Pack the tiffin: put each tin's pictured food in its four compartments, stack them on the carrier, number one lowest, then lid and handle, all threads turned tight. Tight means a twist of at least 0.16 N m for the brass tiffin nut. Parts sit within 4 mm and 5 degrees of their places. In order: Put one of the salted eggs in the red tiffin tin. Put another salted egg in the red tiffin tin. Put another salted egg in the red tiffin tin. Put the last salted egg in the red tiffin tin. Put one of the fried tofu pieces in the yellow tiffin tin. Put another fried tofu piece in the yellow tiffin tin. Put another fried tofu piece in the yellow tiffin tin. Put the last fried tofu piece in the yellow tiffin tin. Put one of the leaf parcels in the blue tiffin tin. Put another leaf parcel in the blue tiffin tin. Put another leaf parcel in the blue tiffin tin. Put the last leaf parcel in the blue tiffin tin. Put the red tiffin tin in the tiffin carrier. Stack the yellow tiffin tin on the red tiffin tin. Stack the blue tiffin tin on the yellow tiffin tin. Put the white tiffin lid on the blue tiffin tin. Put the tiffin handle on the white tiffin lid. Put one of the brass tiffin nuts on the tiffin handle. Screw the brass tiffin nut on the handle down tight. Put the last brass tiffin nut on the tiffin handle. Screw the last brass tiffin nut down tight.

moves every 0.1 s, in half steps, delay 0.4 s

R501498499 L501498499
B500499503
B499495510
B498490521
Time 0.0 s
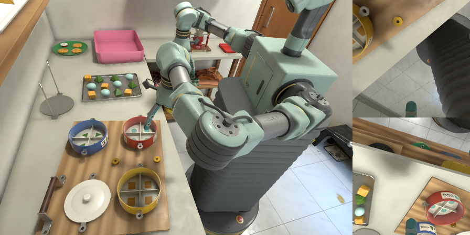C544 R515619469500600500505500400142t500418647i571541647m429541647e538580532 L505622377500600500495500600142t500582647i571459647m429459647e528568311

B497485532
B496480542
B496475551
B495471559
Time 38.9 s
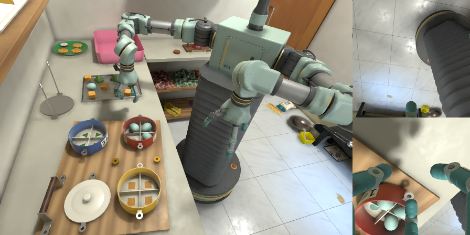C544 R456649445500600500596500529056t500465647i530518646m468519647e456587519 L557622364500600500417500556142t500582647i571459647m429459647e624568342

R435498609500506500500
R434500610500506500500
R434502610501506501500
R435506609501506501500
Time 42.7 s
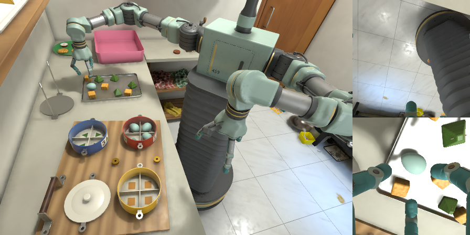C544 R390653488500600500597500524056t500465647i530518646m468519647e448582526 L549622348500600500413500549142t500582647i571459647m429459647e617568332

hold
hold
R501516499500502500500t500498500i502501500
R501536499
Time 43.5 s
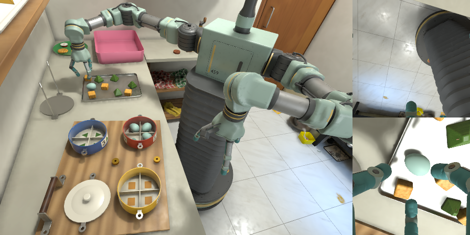C544 R390656488500600501597500524058t500463647i532518646m468519647e448583525 L548622348500600500413500548142t500582647i571459647m429459647e617568332

R503538500500500500500
R503522500
R501508501
hold
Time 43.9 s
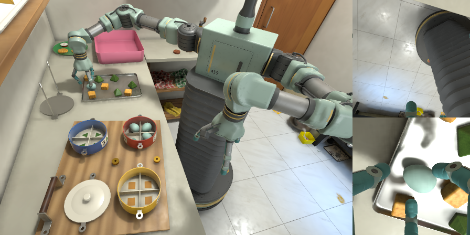C544 R390669488500600500598500521059t500463647i532519646m468519647e446584523 L548622348500600500413500548142t500582647i571459647m429459647e617568332

hold
hold
R503496500i498499501m502499501
hold
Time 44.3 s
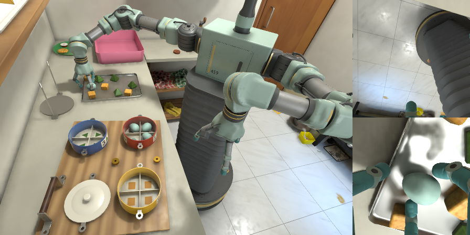C544 R390673488500600500598500521059t500463647i532519646m468519647e445585521 L548622348500600500413500548142t500582647i571459647m429459647e617568332

hold
Ri498499501m502499501
hold
Ri498499501m502499501
Rm503498500
Ri497499500m503498500
Ri497498500m504498500
Ri497498500
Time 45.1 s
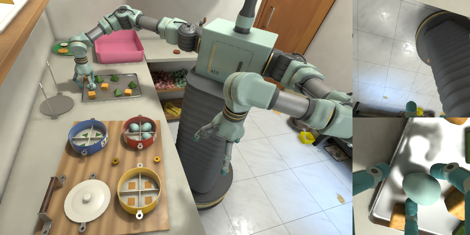C544 R390673488500600500598500521054t500463647i530517648m470517649e445585521 L548622348500600500413500548142t500582647i571459647m429459647e617568332

Ri497498500m504498499
Ri496498500m504497499
Rm504498499
hold
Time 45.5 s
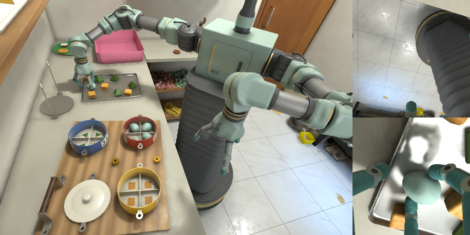C544 R390673488500600500598500521051t500463647i528516648m473515649e445585521 L548622348500600500413500548142t500582647i571459647m429459647e617568332

R503490500i497500499m503500499
R503478500
R503454500
R504432499
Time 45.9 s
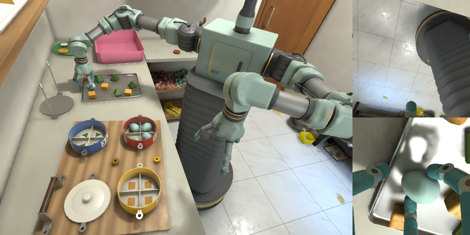C544 R390673488500600500598500521049t500463647i527514649m474514648e445585521 L548622348500600500413500549142t500582647i571459647m429459647e617568332

R512414489500498500500
R525412474500494500500
R542426451500490500500
R558446431500486500500
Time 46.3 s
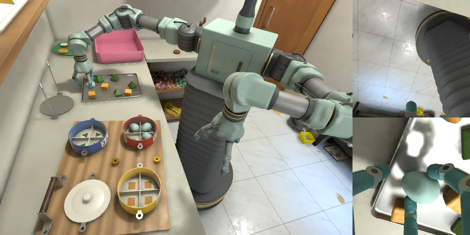C544 R389669487500600500598500521049t500463647i527515649m474514648e446584522 L548622348500600500413500549142t500582647i571459647m429459647e617568332

R573464414500482500500e493504493
R581476403500480500500e486510483
R586482399499478499500
R587486397499478499500
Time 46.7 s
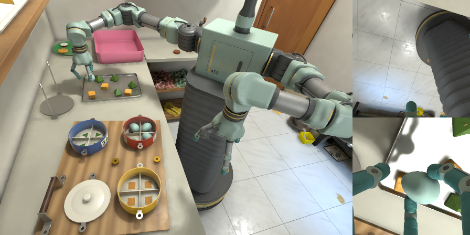C544 R394655482500600500597500525049t500463647i527515649m474514648e448582526 L548622348500600500413500548142t500582647i571459647m429459647e617568332

R586488399499478499500
R587490397500478500500
R587492397500478500500
R589494399501478499500
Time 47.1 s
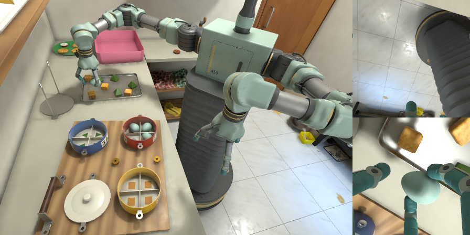C544 R408651464500600500593500537049t500463647i527515649m474514648e447583524 L548622348500600500413500548142t500582647i571459647m429459647e617568332

R587496400500478497500
R586496399499478499500
R586496399499480499500e468510397
R587496397500480500500
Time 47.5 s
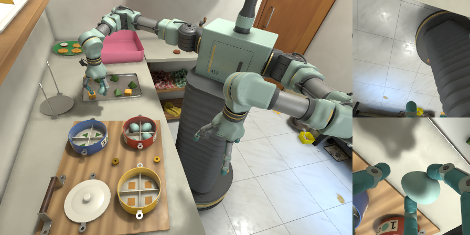C544 R423649445499600500587501550049t500463647i527515649m474514648e442584515 L548622348500600500413500548142t500582647i571459647m429459647e617568332

R586498399500478500500
R586504399500478500500
R586506399499478499500
R587508400499480499500
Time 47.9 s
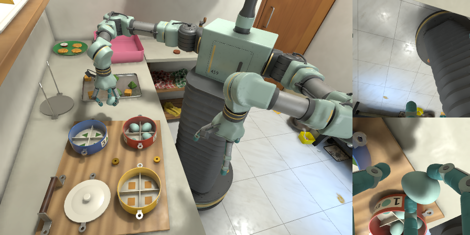C544 R441649424500600500578500562049t500463647i527515649m474514648e435587494 L548622348500600500413500549142t500582647i571459647m429459647e617568332

R581506406499480501500
R573506417499482501500
R555504436499486501500
R538502458499490499500
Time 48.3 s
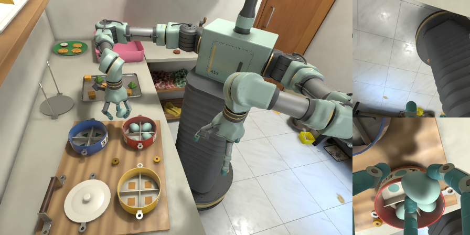C544 R456651405500600500569499572049t500463647i527515649m474514648e433590472 L548622348500600500413500548142t500582647i571459647m429459647e617568332

R519500479
hold
R503496500
hold
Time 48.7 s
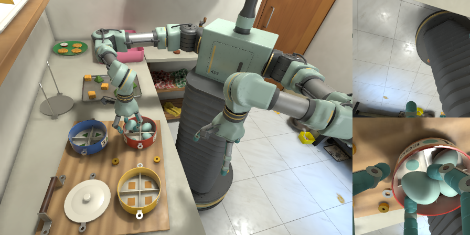C544 R467652392500600500562500579049t500463647i527515649m474514648e435592455 L548622347500600500413500549142t500582647i571459647m429459647e617568332

hold
R503510503
R504526504
R504550504501498501500
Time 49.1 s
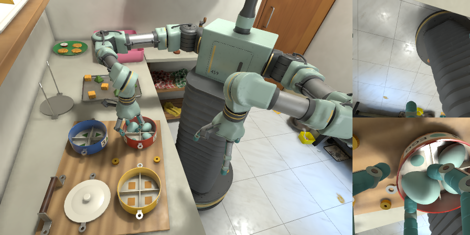C544 R467652391500600500561500579049t500463647i527515649m474514648e435592454 L548622348500600500413500549142t500582647i571459647m429459647e617568332

R503562503
R501562501
R500552500
R501534499
R501520499
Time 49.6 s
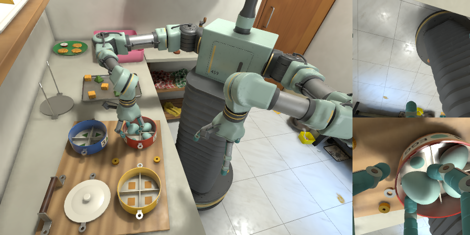C544 R468658391500600500561500580049t500463647i527515649m474514648e436596454 L548622348500600500413500548142t500582647i571459647m429459647e617568332

hold
R501500501
hold
hold
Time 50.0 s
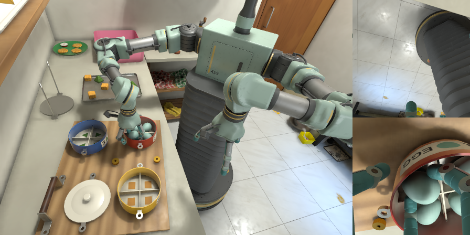C544 R467668391500600501560500580049t500463647i527515649m474514648e437600454 L548622348500600500413500548142t500582647i571459647m429459647e617568332

hold
hold
R500498503
hold
hold
R503496503
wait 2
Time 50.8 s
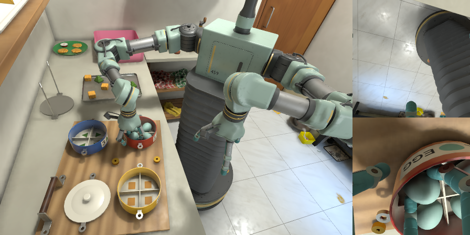C544 R467669391500600500560500580049t500463647i527515649m474514648e437601454 L548622348500600500413500548142t500582647i571459647m429459647e617568332

Ri502501500m498501500
Ri503502500m497502500
hold
Ri501501500m499501500
hold
Rm501499500
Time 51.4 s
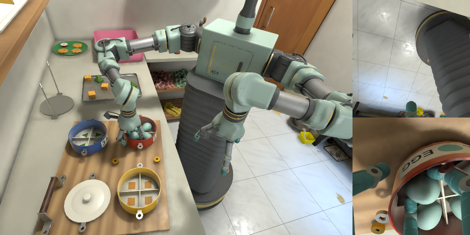C544 R467669391500600500560500580050t500463647i528515649m474514648e437601454 L548622348500600500413500548142t500582647i571459647m429459647e617568332

hold
Ri500500501
Ri499500501
Ri499499500
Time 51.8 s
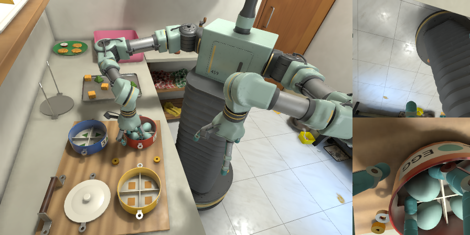C544 R467668391500600500560500580053t500463647i529516649m472516648e437601454 L548622348500600500413500548142t500582647i571459647m429459647e617568332

hold
hold
Ri502501499m499501499
Ri501502499m499502499
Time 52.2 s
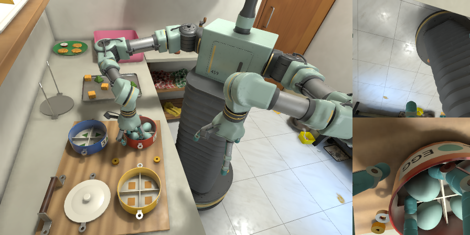C544 R467668391500600500560500580052t500463647i529516649m472515648e437601454 L548622348500600500413500548142t500582647i571459647m429459647e617568332

Ri501502499
Ri501502499m499502499
Ri502501499m498501499
hold
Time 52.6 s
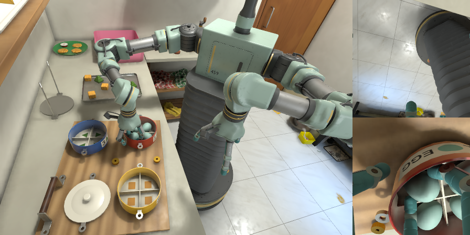C544 R467669391500600500560500580052t500463647i529515648m472515648e437601454 L548622348500600500413500548142t500582647i571459647m429459647e617568332

Ri502501499m497502500
Ri502501500m497502500
hold
hold
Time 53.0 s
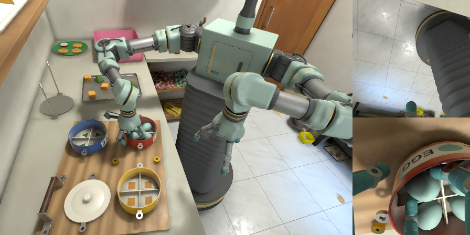C544 R467669391500600500560500580055t500463647i530517647m471517646e437601454 L548622348500600500413500548142t500582647i571459647m429459647e617568332

Ri502502500
hold
Ri502502500
Ri503501500
hold
